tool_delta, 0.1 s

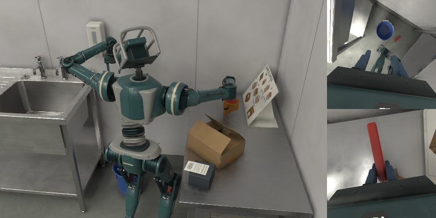R 419 1114 1977, 0 90 44, 100 0 1, 22. L -353 881 1963, -1 100 -2, 100 1 9, 60. Base. Camera 1174, -1 52 86, 100 2 0

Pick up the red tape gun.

R526500445500500500478 L500500500 B500500500
